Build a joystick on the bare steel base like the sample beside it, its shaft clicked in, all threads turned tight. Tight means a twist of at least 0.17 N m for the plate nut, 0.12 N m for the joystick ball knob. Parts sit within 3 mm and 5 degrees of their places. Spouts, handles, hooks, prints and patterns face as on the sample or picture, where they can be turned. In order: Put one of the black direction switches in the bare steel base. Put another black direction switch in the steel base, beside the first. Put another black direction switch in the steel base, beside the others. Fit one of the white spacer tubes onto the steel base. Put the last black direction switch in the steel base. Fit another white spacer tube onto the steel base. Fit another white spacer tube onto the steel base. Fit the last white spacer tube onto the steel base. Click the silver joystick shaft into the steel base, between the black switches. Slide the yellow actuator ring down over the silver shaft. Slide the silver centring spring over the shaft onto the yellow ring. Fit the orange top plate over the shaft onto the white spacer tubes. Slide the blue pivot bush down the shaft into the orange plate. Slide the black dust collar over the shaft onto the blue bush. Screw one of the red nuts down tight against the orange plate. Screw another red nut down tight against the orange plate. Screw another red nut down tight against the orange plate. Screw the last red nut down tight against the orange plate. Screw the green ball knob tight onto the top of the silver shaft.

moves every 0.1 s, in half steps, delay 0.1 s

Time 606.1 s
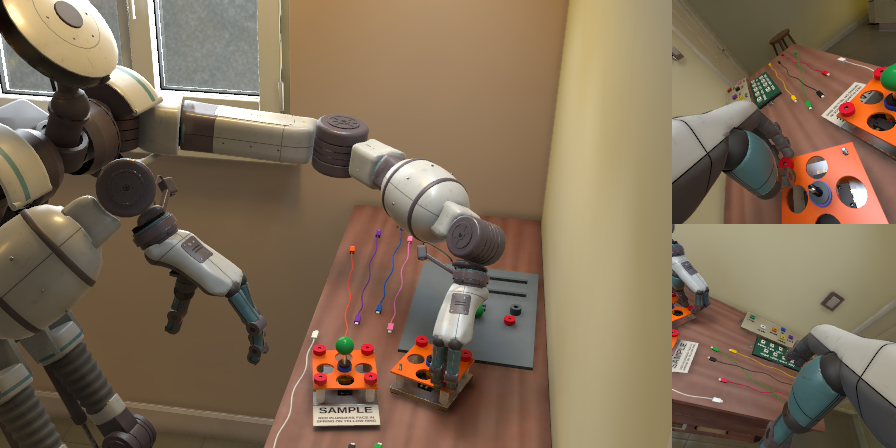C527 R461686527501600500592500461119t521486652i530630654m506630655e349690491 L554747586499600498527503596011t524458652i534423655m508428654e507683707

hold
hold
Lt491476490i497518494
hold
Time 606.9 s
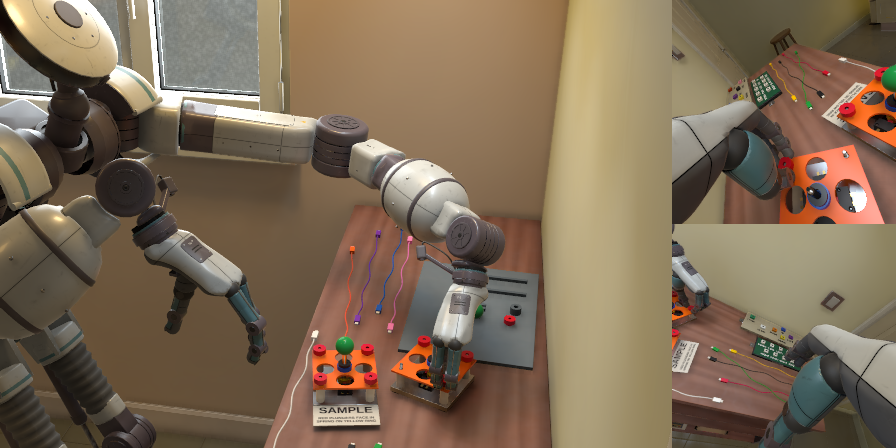C527 R461686527501600500592500461119t521486652i530630654m506630655e349690491 L554747586499600498526503597011t522458652i534424655m508428654e507683707

hold
hold
hold
hold
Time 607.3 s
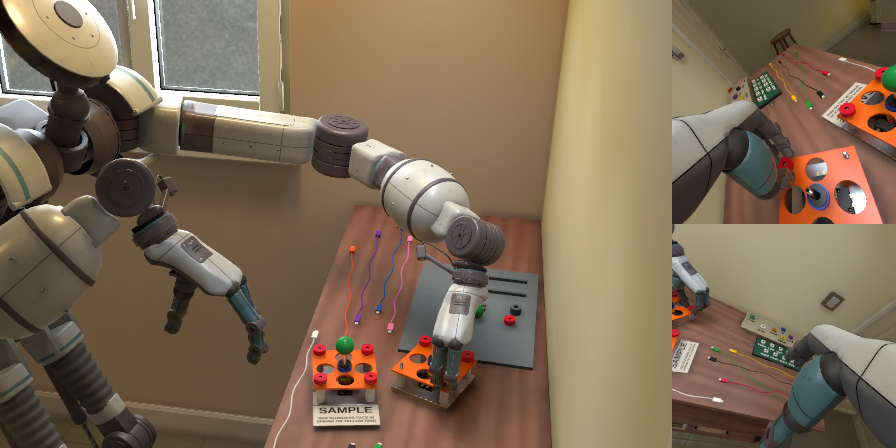C527 R461686527501600500592500461119t521486652i530630654m506630655e349690491 L554747586499600497526503597011t522458652i534424655m508428654e507683707

hold
Lt492476491m501508497
hold
hold
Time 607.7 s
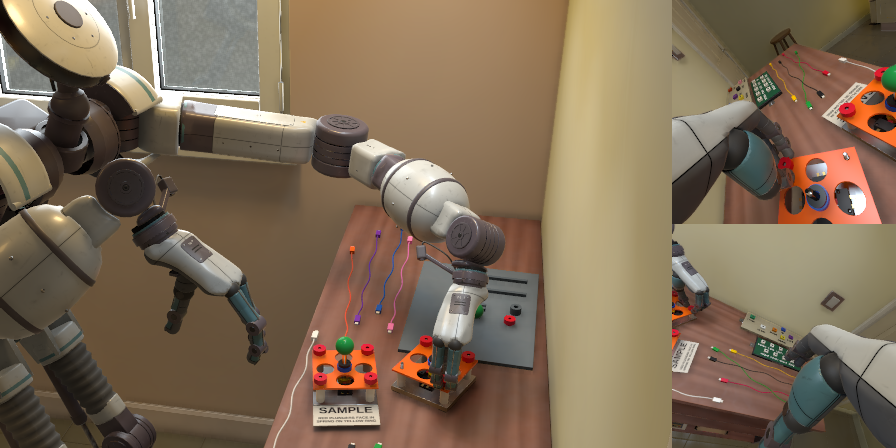C527 R461686527501600500592500461119t521486652i530630654m506630655e349690491 L554747586499600497526503597011t522458652i534424655m508427654e507683707

L501500502t491477491i497517494
hold
Lt492479491i497516494m500507497
Lt504486495
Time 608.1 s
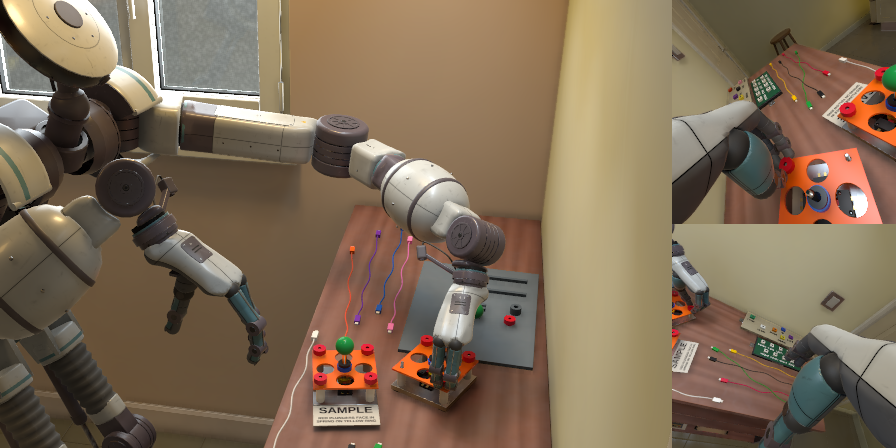C527 R461686527501600500592500461119t521486652i530630654m506630655e348690491 L554747586499600497526503597005t509452650i535425655m509429654e507683707

Lt509491498i497514495m500504498
L501500504500498500500t516493499i497510496m499506496
L504500505500494500500i497510497
L506500506500490500500t515493499m499505497
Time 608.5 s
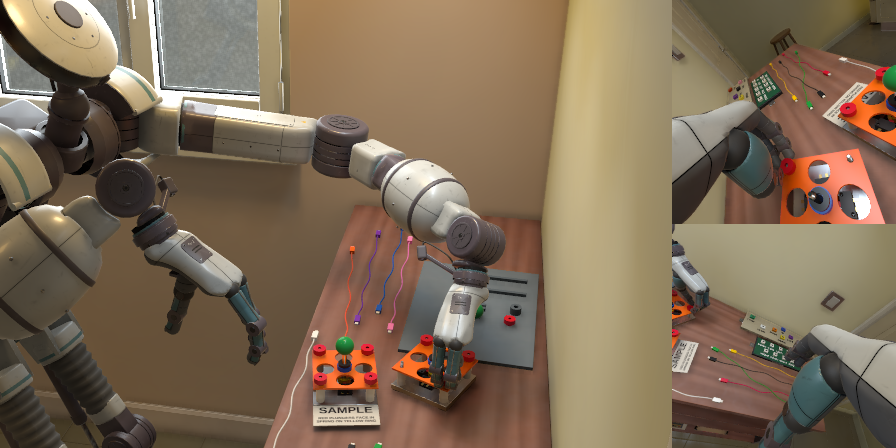C527 R461686527501600500592500461119t521486652i530630654m506630655e349690491 L554747586499600497525503597000t508448648i535426654m509431653e507683707

L510502509500488500500
L514502510500486500500t513491498i497514496m500506498
L519502512500484500500
L522504514500482500500
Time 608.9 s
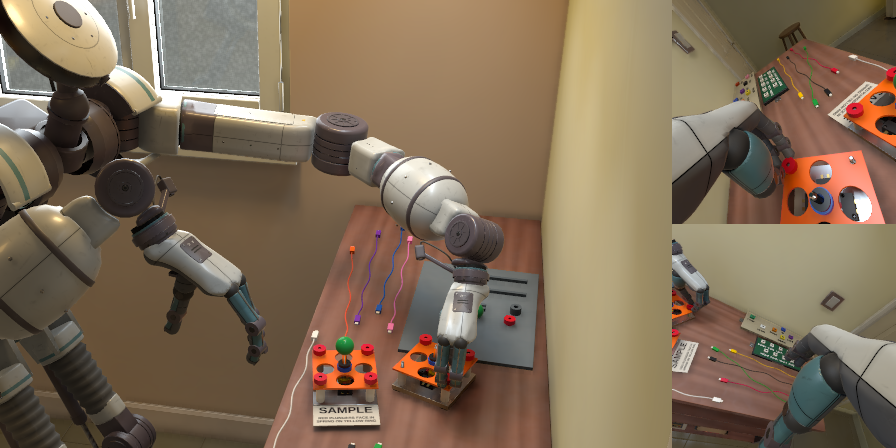C527 R461686527501600500592500461119t521486652i530630654m506630655e348690491 L556747587499600497518503598000t511448648i535424655m509432652e507682708

L522504515500482500500t512493499i497513496m499505498
L520504516500484500500t511494500m499504498
L520504516502486499500t511496500i497512496
L517504513502486499500t511497500i497512496
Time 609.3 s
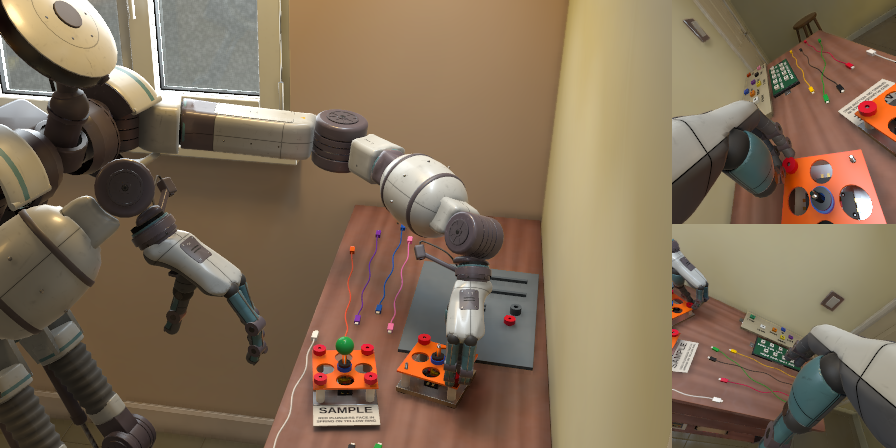C527 R461686527501600500592500461119t521486652i530630654m506630655e348690491 L559747588499600497507503600000t511448649i536423656m509431653e507682711

L515504514500488500500t511499501i497511497m500503499
L513504512500492500500t510499501i497510497m500502499
Lt510500501
hold
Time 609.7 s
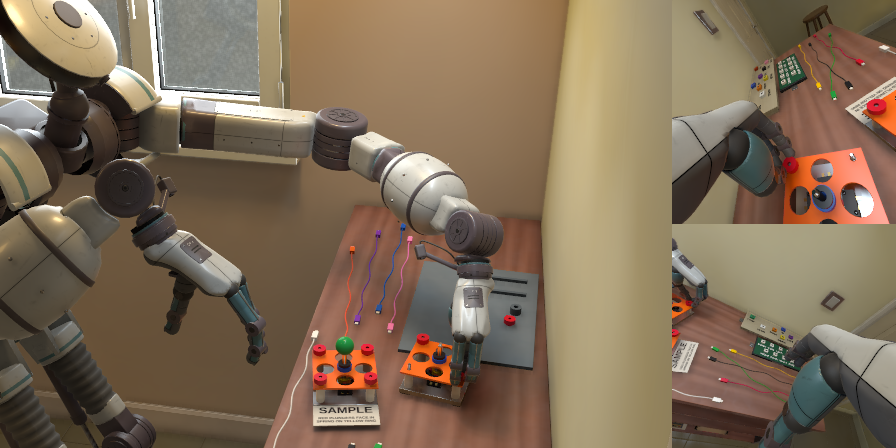C527 R461686527501600500592500461119t521486652i530630654m506630655e348690491 L561747590499600497501503600001t513449649i536423656m509431653e507681712

L502506506500498500500t509501501i497510497m500501499
hold
Lt509499501m500501500
Lt509497500i497511497m499502499
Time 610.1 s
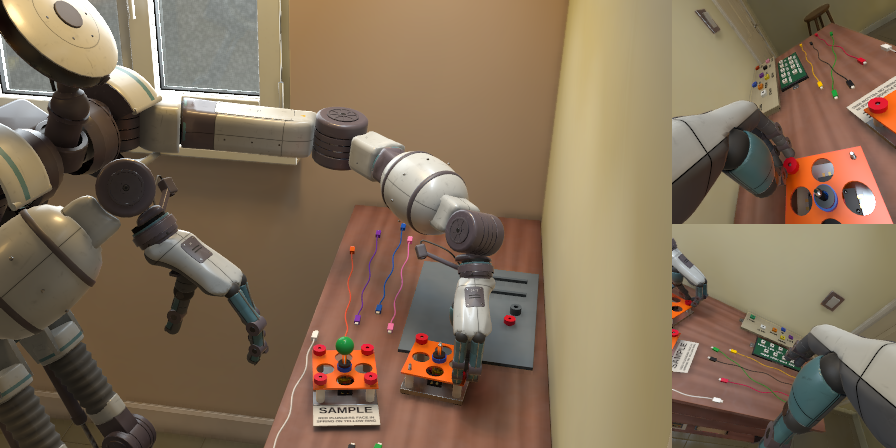C527 R461686527501600500592500461119t521486652i530630654m506630655e349690491 L562747590500600497500503600002t513450650i535424656m509432653e507681713

Lt509496500
hold
L501504502t509501501i498506497m500498500
L500504500t508511503i499498499m501490502
L498502501t507518503i499492499m501484502e502492499
L491502503t507509503i499502499m501495501
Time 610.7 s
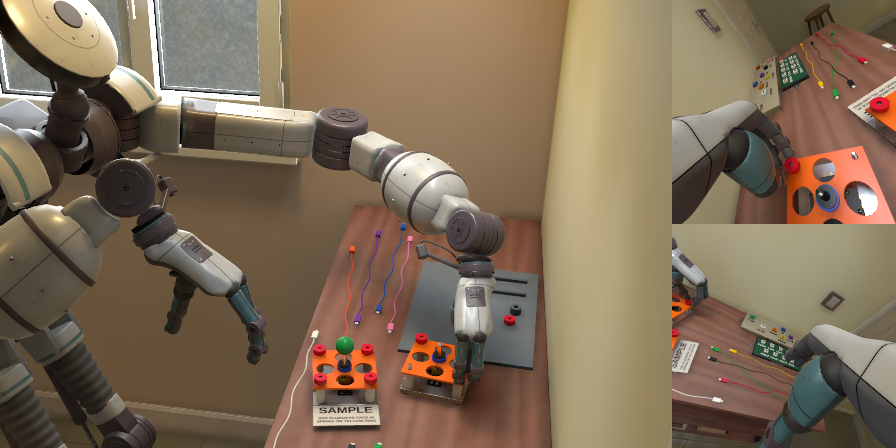C527 R461686527501600500592500461119t521486652i530630654m506630655e349690491 L562747590500600497500503600008t515453651i534422655m509427653e507681713

L486502503t506507502i499501500m500498501
L484500503502498499500t502504501i500499500m500498500
L490500501502490499500t500505500i500494500m500494500
L496498499500480500500
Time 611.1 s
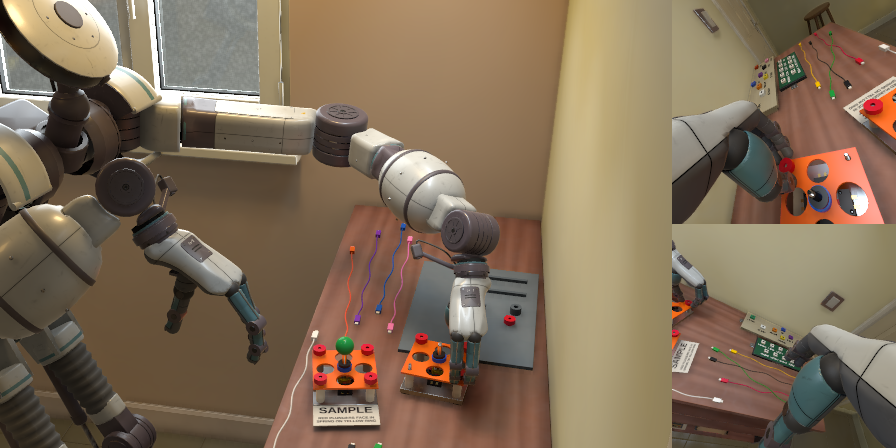C527 R461686527501600500592500461119t521486652i530630654m506630655e349690491 L560747591500600498499502600024t522465654i534420655m509420654e507680714

L500500500500468500500i500497500
L498498501500458500500t500501500
L497500499500452500500e500454517
L497498499500450500500
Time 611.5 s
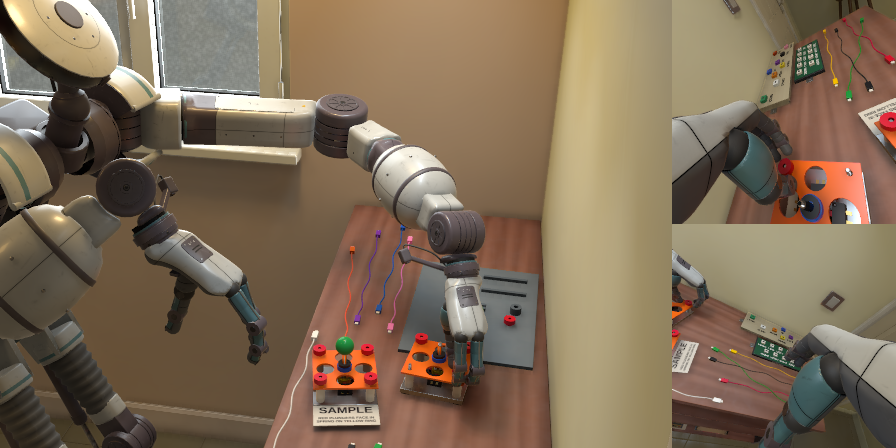C527 R461686527501600500592500461119t521486652i530630654m506630655e349690491 L559747591500600498475501597031t521468653i534416655m509416654e507676718

L499500498500450500500
L498502501500450500500t500498500i500502500m500501500
L500502500500458500500
L500502500499468498500t501492498i499504499m499503499
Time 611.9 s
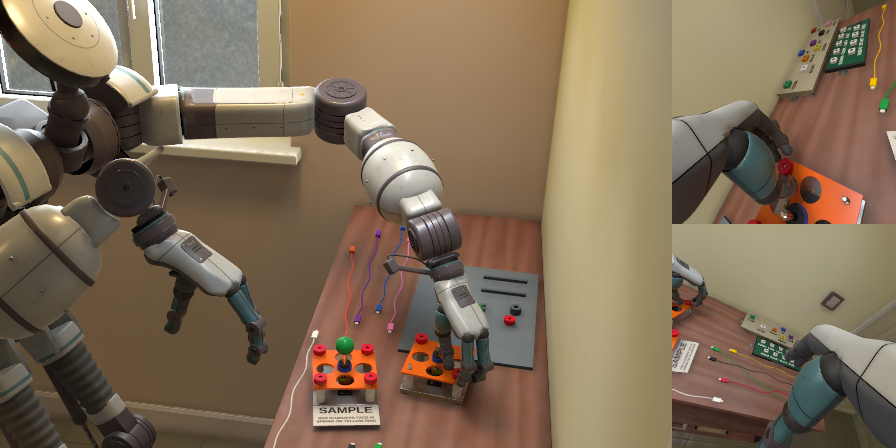C527 R461686527501600500592500461119t521486652i530630654m506630655e348690491 L559747591500600499444501583030t521467653i534417655m509416654e507667719

L500502500499480498500t500498500i500502500m500502500
Lt500496499i500503499
Lt500492498i500505499m500504499
Lt500502500i500499500m500499500
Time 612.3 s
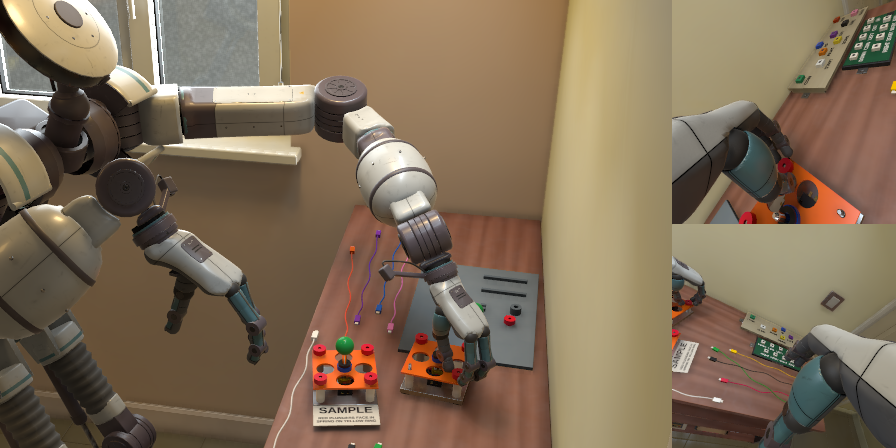C527 R461686527501600500592500461119t521486652i530630654m506630655e349690491 L559747591501600498434502575023t522463653i534420654m509419654e507666718

Li500498501m500500501
Li500500501m500501501
Lt500503501i500504500m500506500
L500500500501502502500i500505500
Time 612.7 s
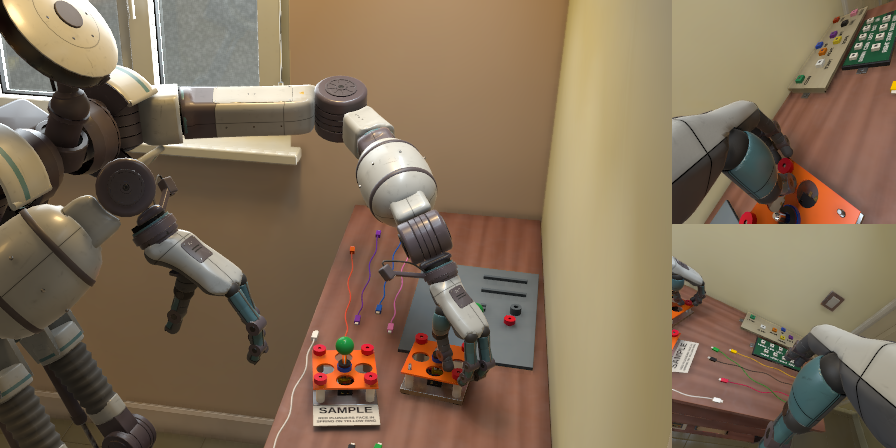C527 R461686527501600500592500461119t521486652i530630654m506630655e349690491 L559747591501600499435502576024t522465653i534420655m509420655e507666718

Li500505500m500505500
L501500502500504500500i500505500m500499500e500494500
L501502502500508500500t500494499i500502499m500503499
L499500503500514500500t502480495i498509497m499509496
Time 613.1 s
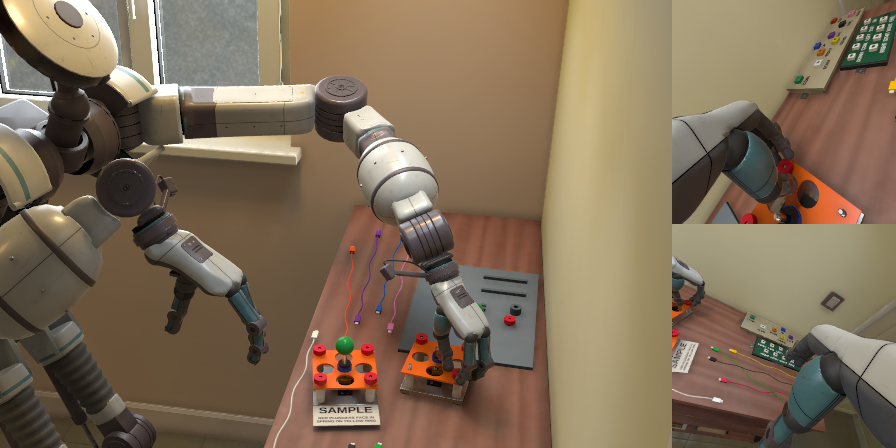C527 R461686527501600500592500461119t521486652i530630654m506630655e349690491 L559747590500600499436501577022t522466653i534425655m509423655e507666718

L499502503500516500500t503467489i497515494m499516493
L499500503500518500500t504466486i497518493m499517492
L501500502500518500500t503466486i497520492m499518492
L500500500500518500500
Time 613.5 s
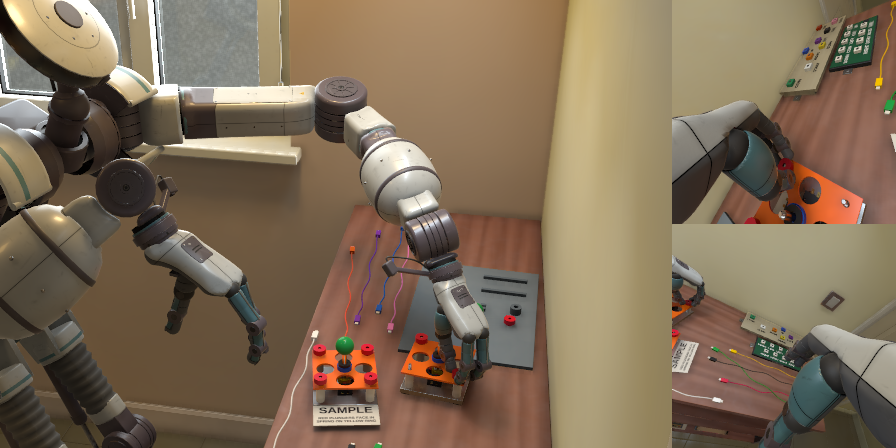C527 R461686527501600500592500461119t521486652i530630654m506630655e349690491 L559747591500600499445501584014t523459652i534425655m509425654e507666719

L500500500500518500500
L500500500500520500500t502467486e500506500
L500500500500520500500t501468487i496519493m498516493
L500500500501518502500
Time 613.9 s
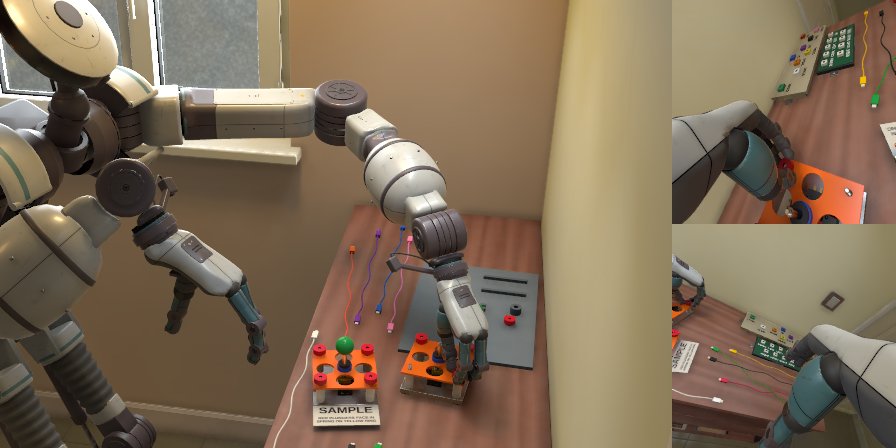C527 R461686527501600500592500461119t521486652i530630654m506630655e349690491 L559747591500600498457502590013t524459652i534425654m509427654e507668719

L500500500501518502500t500470488m499514493
L501500502500518500500
L501500502498518501500t500472489i497517494
L500500500498518501500m500513494
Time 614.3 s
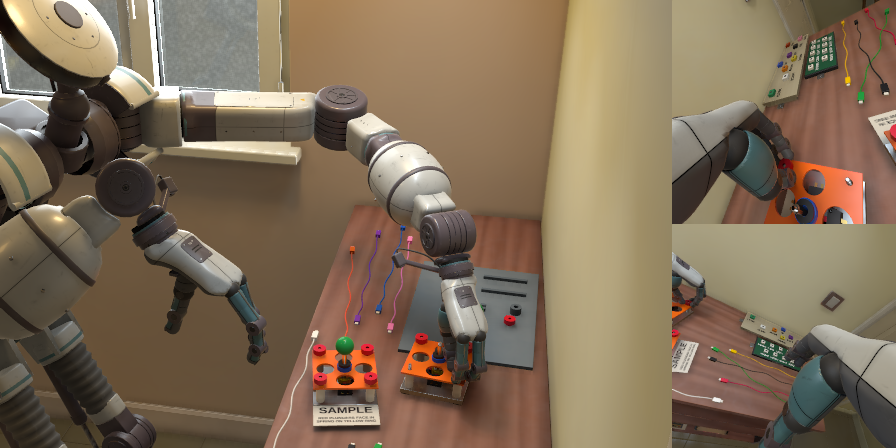C527 R461686527501600500592500461119t521486652i530630654m506630655e349690491 L559747591500600498469502595012t524459652i534426654m508428653e507671719

L500500500500518500500t499473489
L500500500502518499500m500512495e500506489
L500500500500518500500
L500500500500518500500t498474490m500510495
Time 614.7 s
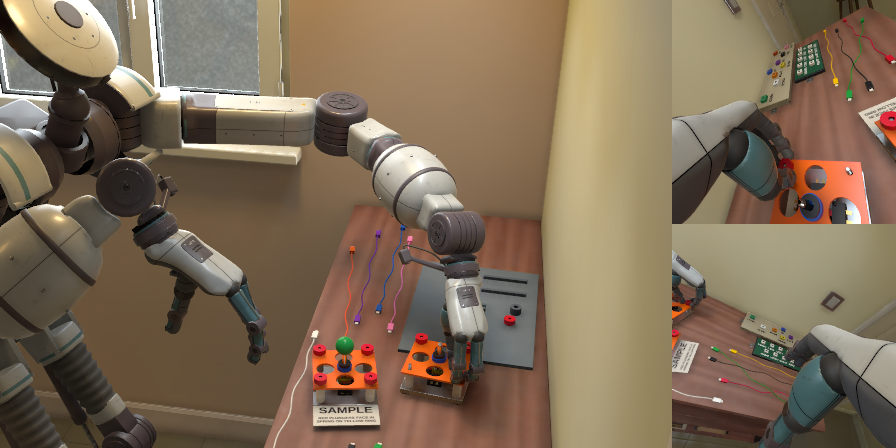C527 R461686527501600500592500461119t521486652i530630654m506630655e349690491 L560747591500600498481502598011t524458652i534425655m508429653e507674718

L498500501500518500500
L500500500500518500500t497476491i497517494
L500500500500518500500m501509496
L497500499500516500500t496477491
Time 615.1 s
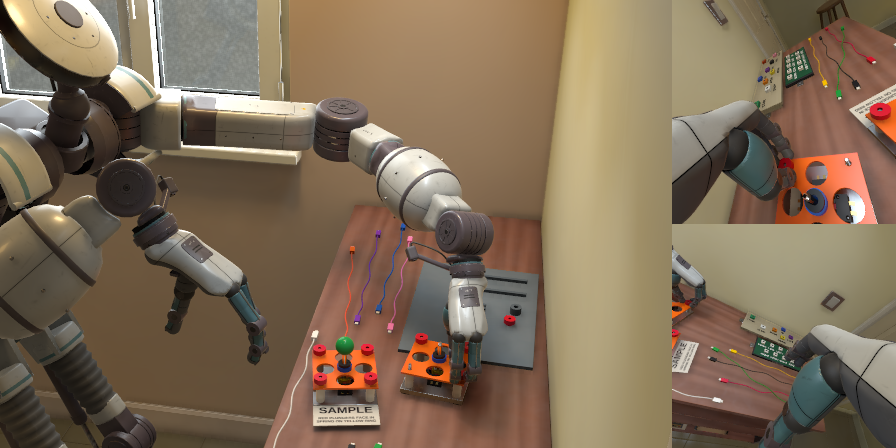C527 R461686527501600500592500461119t521486652i530630654m506630655e348690491 L560747591500600497493503600011t525458652i533425655m507429653e507677716

Lm501508496
hold
hold
L500500500502502499500t494477491m500507496
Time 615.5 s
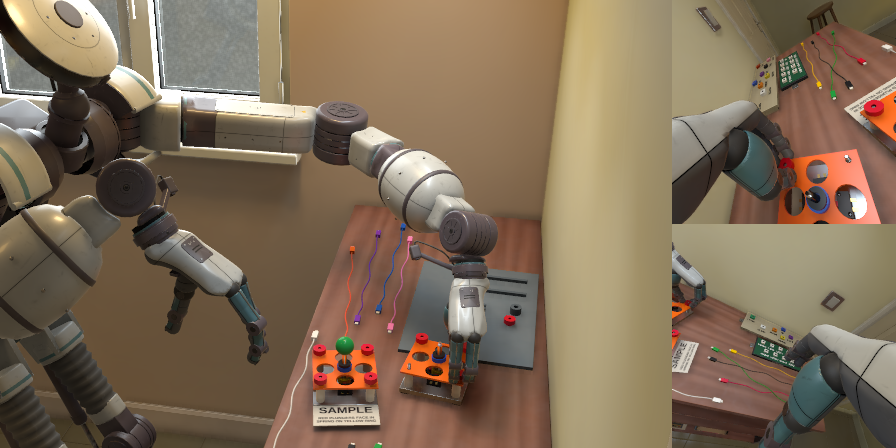C527 R461686527501600500592500461119t521486652i530630654m506630655e349690491 L560747591499600497498503600011t525458652i534424655m508429653e507679715

hold
hold
hold
hold
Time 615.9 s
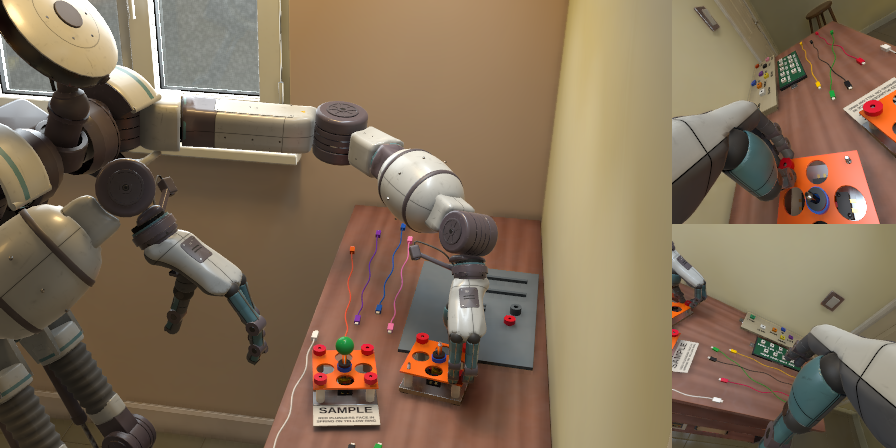C527 R461686527501600500592500461119t521486652i530630654m506630655e348690491 L559747591499600498498502600011t524458652i534424655m508429653e507679715

L498500501500508500500
L497500499500514500500
L497500499500518500500t493477491m500508497
L498500501502518499500
L498500501502518499500e500502483
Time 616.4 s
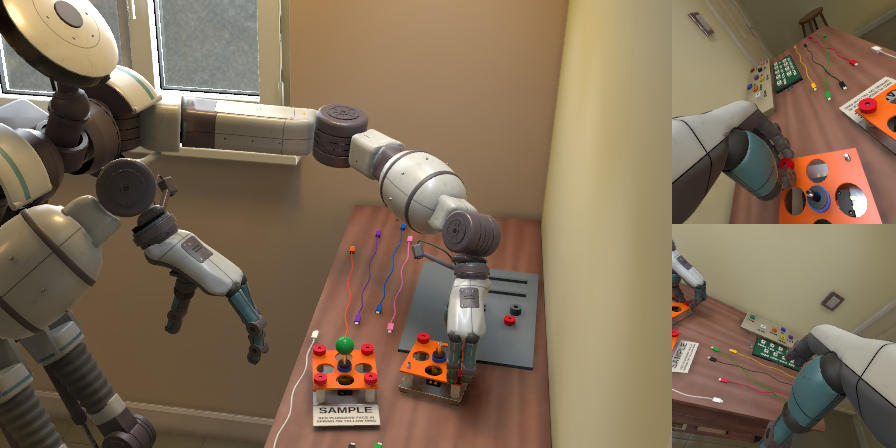C527 R461686527501600500592500461119t521486652i530630654m506630655e349690491 L559747591499600498505502600011t524458652i534424655m508429653e507680713

L500500500500500500500
hold
hold
hold
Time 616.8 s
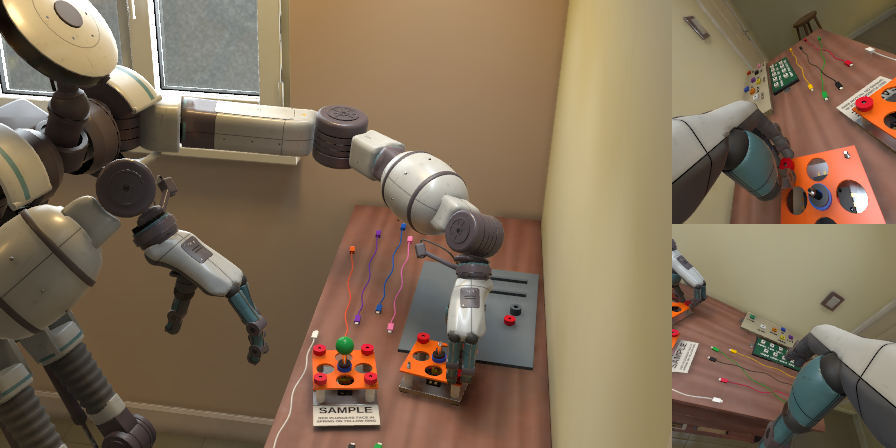C527 R461686527501600500592500461119t521486652i530630654m506630655e348690491 L559747591499600498507502600011t523459652i534424655m508430653e507680713

hold
Lt495479493i498516494m500506497
Lt497490497i499508498m500503499
Lt500501500i499500500m500499500
Li499499500
Li499499500m500499500
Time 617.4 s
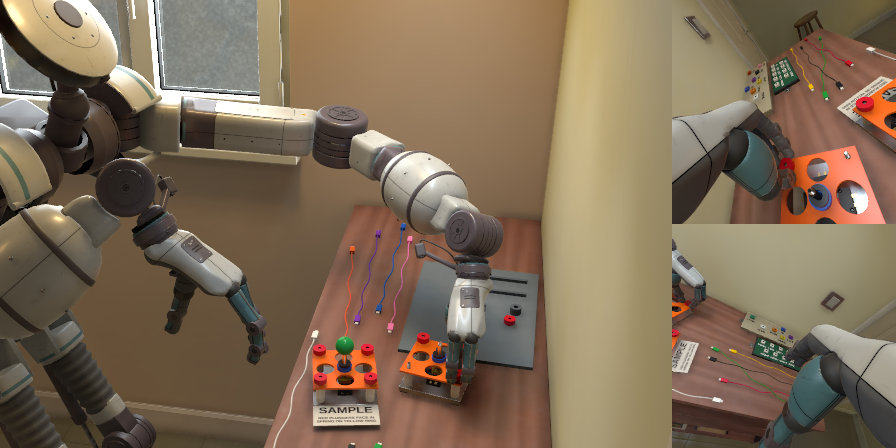C527 R461686527501600500592500461119t521486652i530630654m506630655e348690491 L559747591499600498507502600013t524460652i534423656m508429654e507680713

Lt499500500m500499500
Lt499502500i500499500m500498500
Lt499506500i500494499m500492500
Lt498508500m501488500
Lt498505501m501488501
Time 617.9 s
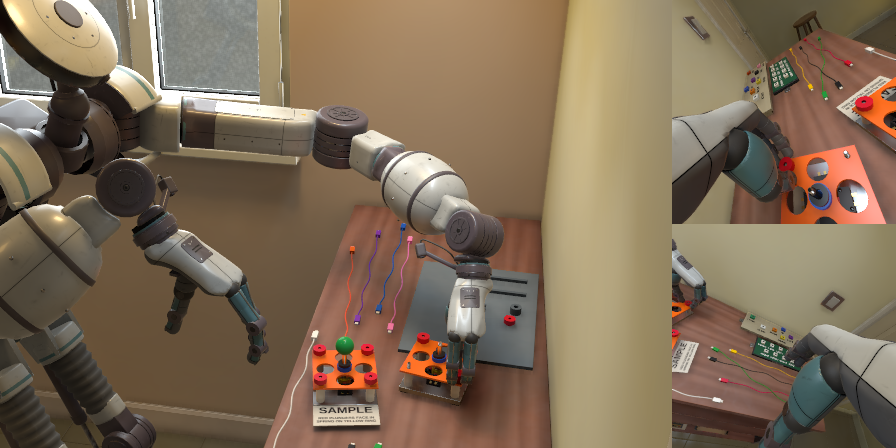C527 R461686527501600500592500461119t521486652i530630654m506630655e348690491 L559747591499600498508502600019t523463652i534420655m508426654e507680712

Lt499501501i500499500m501495501
L500492500i500501500m500500501
L500484500i500502500
L501474504500498500500m500502500
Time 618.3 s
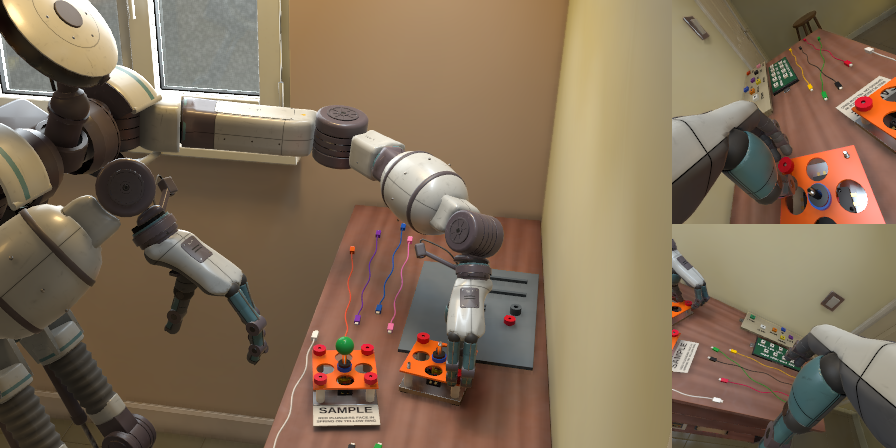C527 R461686527501600500592500461119t521486652i530630654m506630655e348690491 L559747591499600498508502600031t522467653i533416655m509416655e507680713

L506468511500494500500
L515470524500486500500
L525476542500478500500
L534488562500470500500t499503500i500497500m500497500
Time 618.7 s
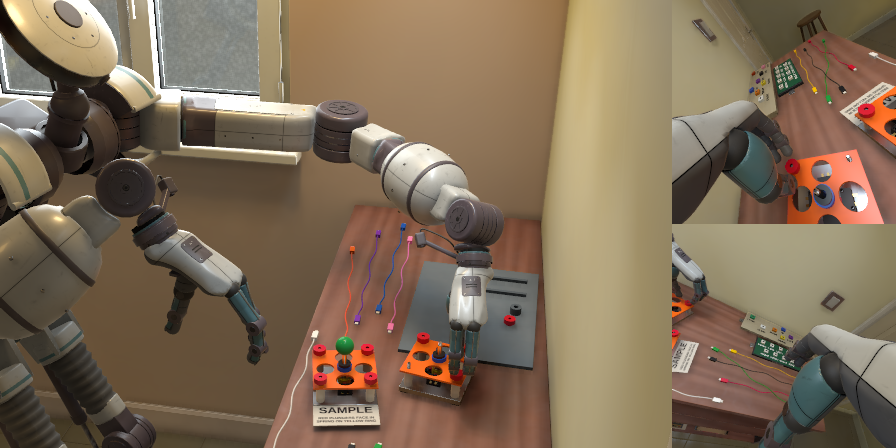C527 R461686527501600500592500461119t521486652i530630654m506630655e348690491 L561741593500600498503502600029t522467654i534418655m509418655e507677715

L541494575500462500500e492476568
L549498587500456500500e491472571
L554498593500452500500e487470572
L555502597500448500500e486476569
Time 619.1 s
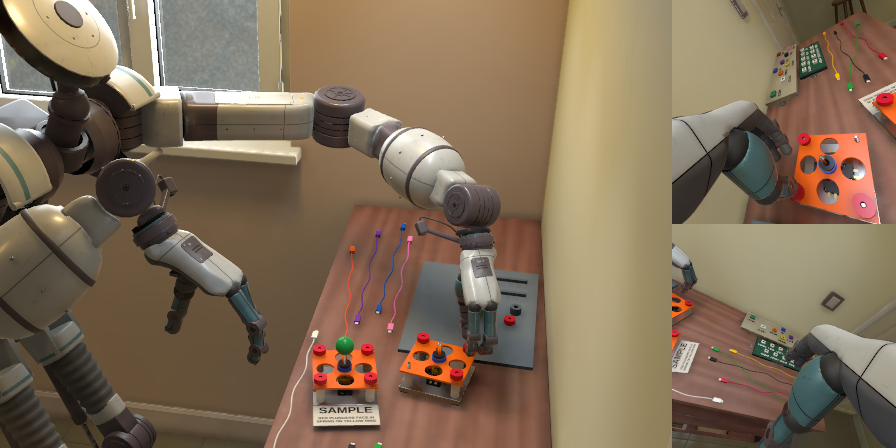C527 R461686527501600500592500461119t521486652i530630654m506630655e348690491 L569740607500600498478502598034t521469654i534415655m509415655e505672728

L555502597500448500500e484476563
L554506600502448499500e484478557
L556506599502450499500e482480553
L555510595502450499500e485486543
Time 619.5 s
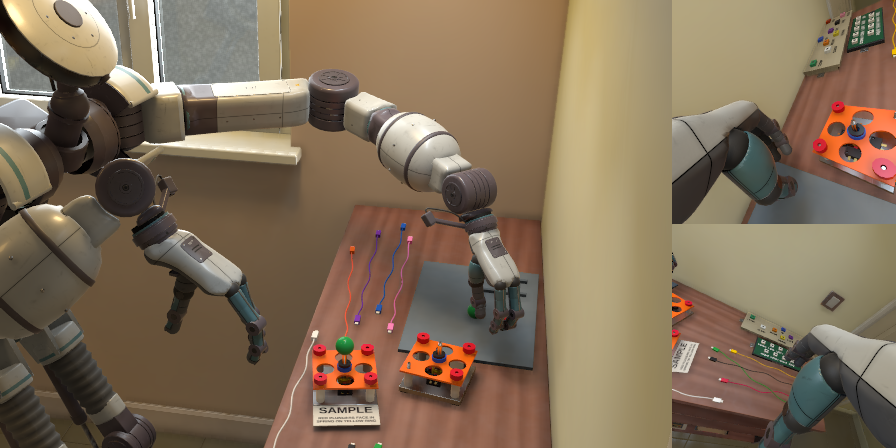C527 R461686527501600500592500461119t521486652i530630654m506630655e348690491 L580740626500600499445501584034t521470654i534415655m509415655e502668741

L553512592502452499500e487490536
L547512581502456499500e490492527
L540518571502464499500e492496520
L530522551502472499500
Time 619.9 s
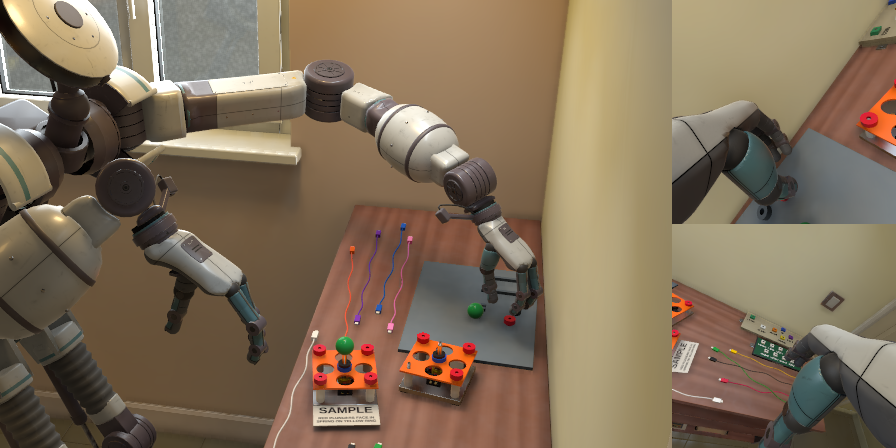C527 R461686527501600500592500461119t521486652i530630654m506630655e349690491 L591743645500600499421500561034t521470654i534415655m509415655e500666749

L521528535502482499500
L510530518500490500500
L505526507
L501516502
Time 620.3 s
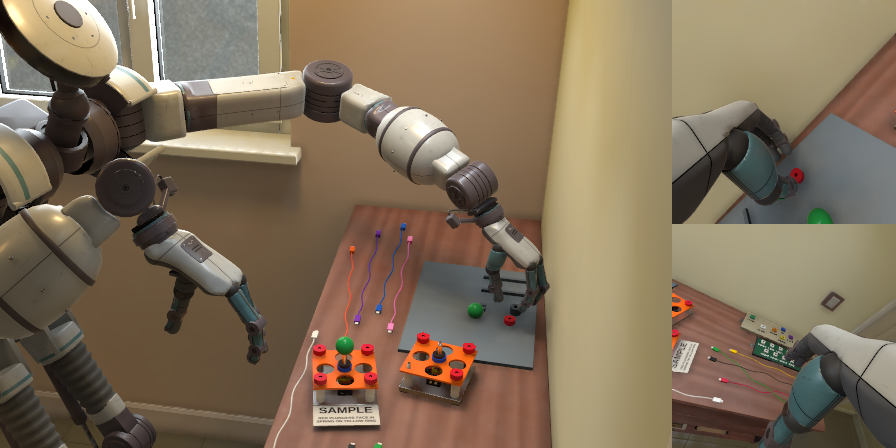C527 R461686527501600500592500461119t521486652i530630654m506630655e348690491 L595748653499600499413500549034t521470654i534415655m509415655e499667750

L500506500501500497500
hold
hold
hold
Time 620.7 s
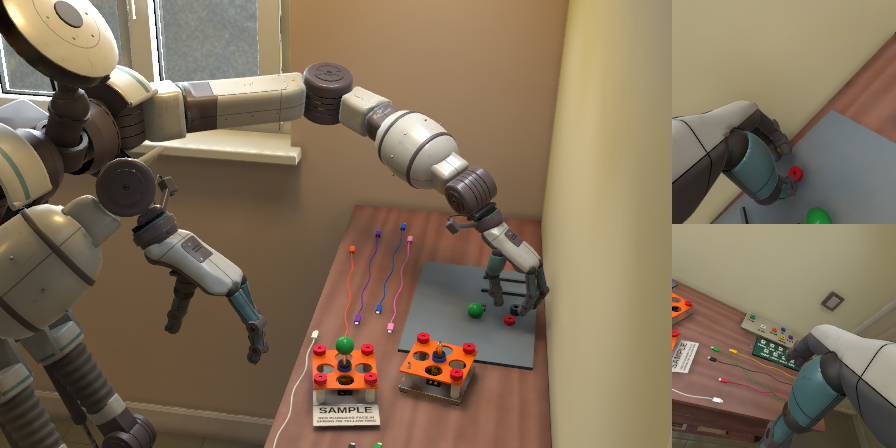C527 R461686527501600500592500461119t521486652i530630654m506630655e349690491 L596750653500600500413501548034t521470654i534415655m509415655e499668750

L500508500
L498516501
L498526501
L500530500499500503500
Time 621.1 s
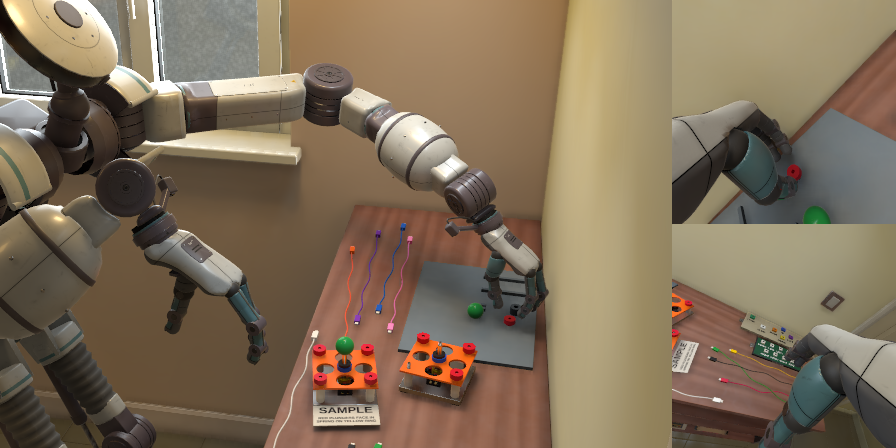C527 R461686527501600500592500461119t521486652i530630654m506630655e349690491 L595752653500600500413501548034t521470654i534415655m509415655e499669750

L501530502
L502526499500500500500e502504493
L499518498
L499512498
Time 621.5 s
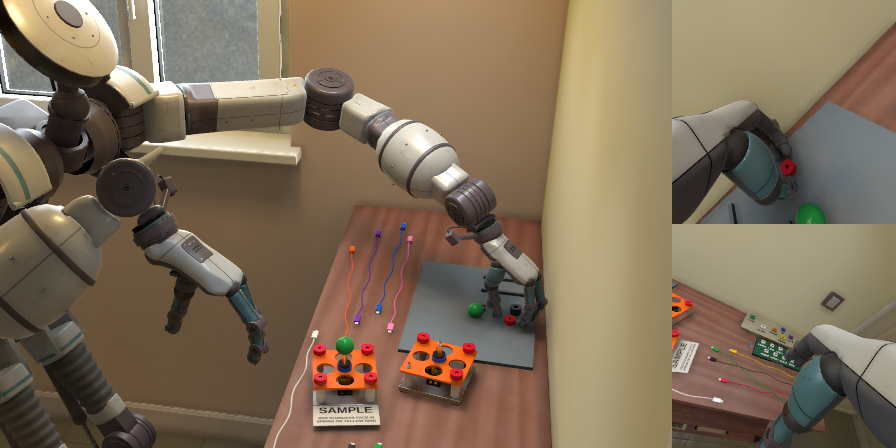C527 R461686527501600500592500461119t521486652i530630654m506630655e348690491 L596757653500600499413500548034t521470654i534415655m509415655e499671749

hold
hold
Lt500496500i500502500m500502500
Lt500493500i500506500m500506500
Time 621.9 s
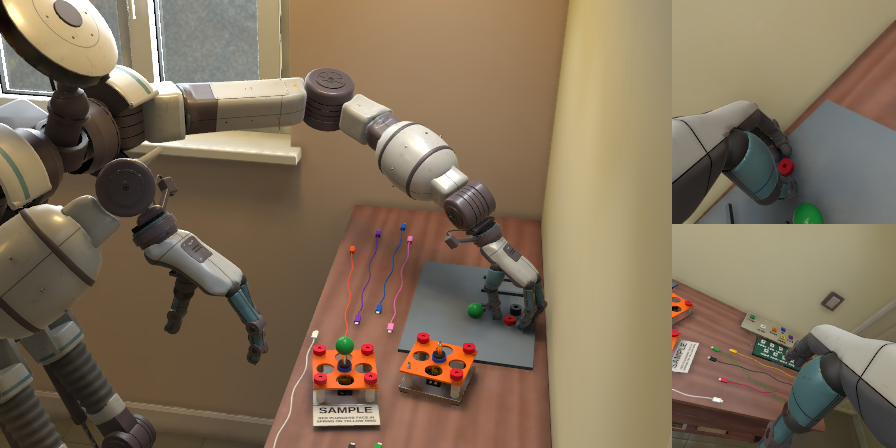C527 R461686527501600500592500461119t521486652i530630654m506630655e348690491 L595758653500600499413500548034t521470654i534415655m509415655e500671749

hold
Lt500494500i500506500m500506500
Lt500495500i500506500m500506500
Lt500495500i500506500m500506500
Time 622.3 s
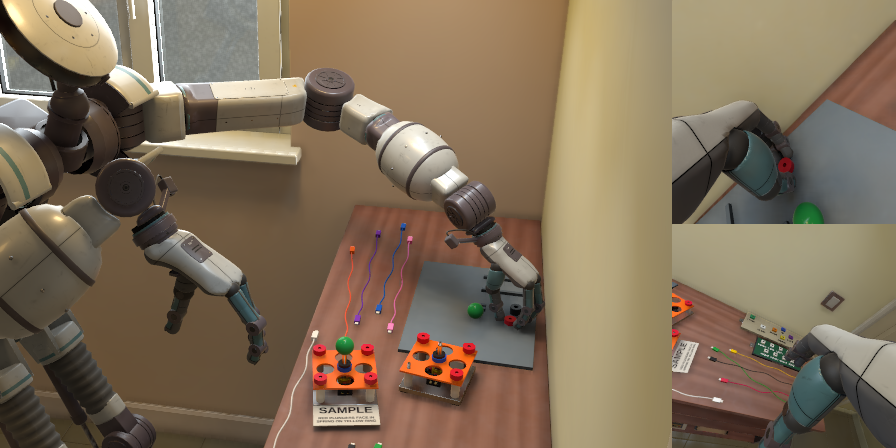C527 R461686527501600500592500461119t521486652i530630654m506630655e348690491 L595758653500600499413500548020t521462654i534421655m509421655e500671749

Lt500499500i500501500m500506500
Lt500496499i500502499m500501499
Lt501491497i499504498m500502498
Lt501487496i499506498m500503497
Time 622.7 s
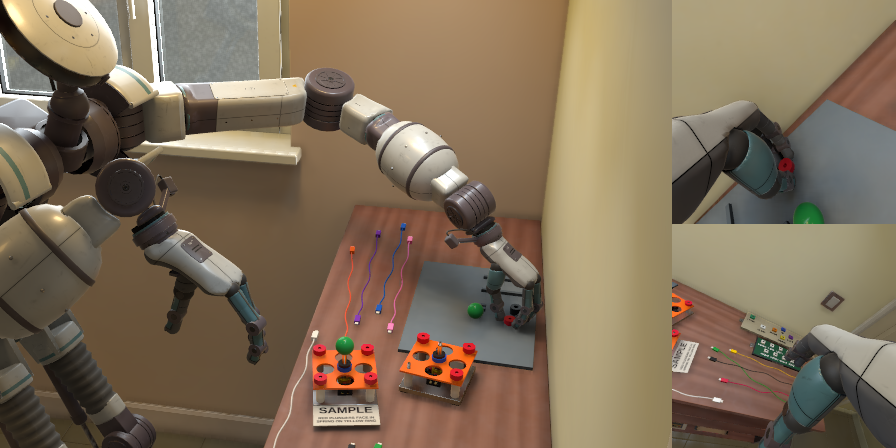C527 R461686527501600500592500461119t521486652i530630654m506630655e348690491 L595758653500600499413500548017t521462654i534424655m509425655e500671749

Lt501491497i499505498
Li499505499
Lt502493498
Lt502492498
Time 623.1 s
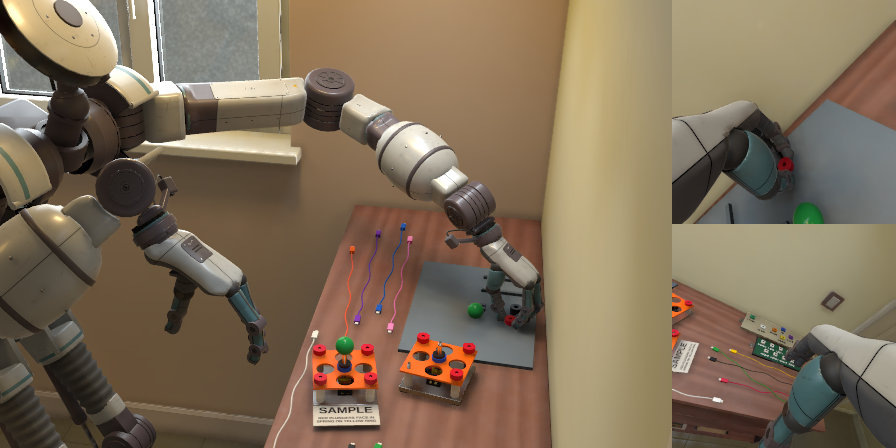C527 R461686527501600500592500461119t521486652i530630654m506630655e348690491 L595758653500600499413500548015t520460653i534424655m509425654e500671749

hold
hold
L500492500t502491498i499506498
L500482500500498500500
L494468496500496500500
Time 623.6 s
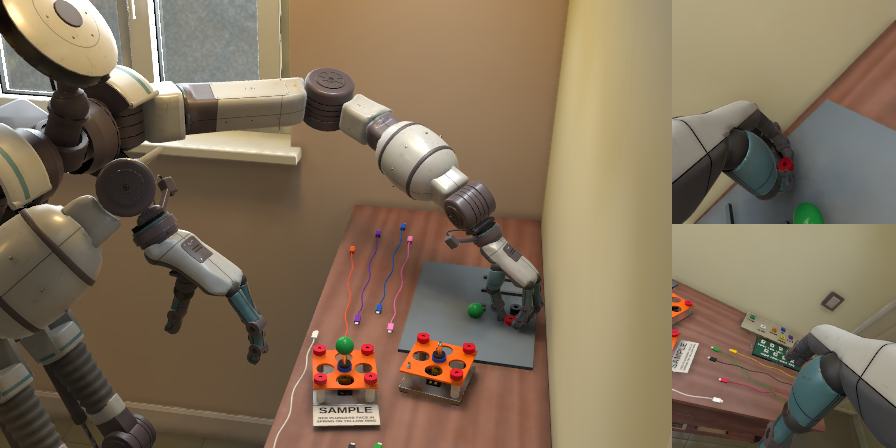C527 R461686527501600500592500461119t521486652i530630654m506630655e348690491 L595758653500600499413500548015t521460653i534424655m509425654e499671749

L488460489500492500500
L474458475500480500500
L459462461500468500500
L442466444500456500500t502490497i499506498e512474473
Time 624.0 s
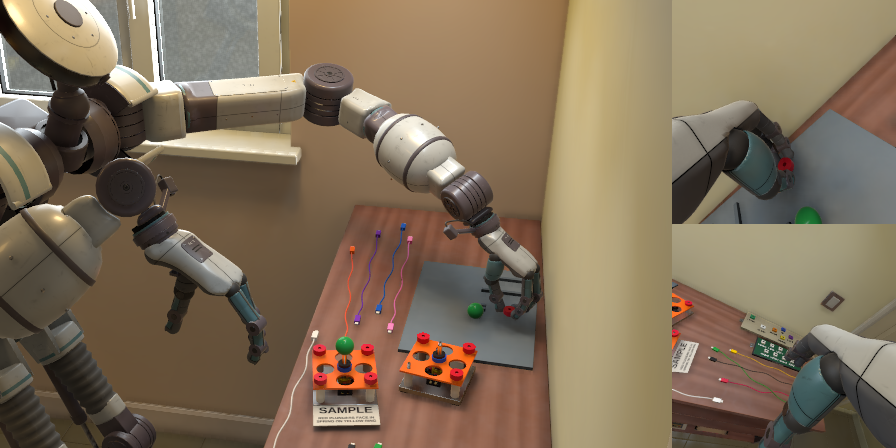C527 R461686527501600500592500461119t521486652i530630654m506630655e348690491 L593751651500600499409500542015t521460653i534424655m509425654e499668750

L432466433500446500500t503489497i499507498m499504499e516472456
L422468423503440501500e521474438
L420468422503438501500e524476417
L418470418503436501500i498507498e525478402
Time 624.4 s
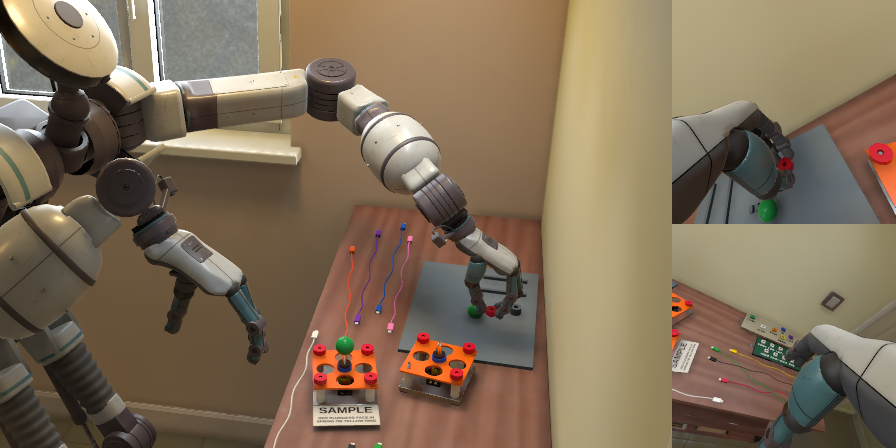C527 R461686527501600500592500461119t521486652i530630654m506630655e349690491 L580744639500600499400500508014t521459653i534424655m509425654e502663743

L417470419503434501500e522482395
L417476419503434501500e521490385
L417474419503436501500e517494378
L417478419503436501500e511498373
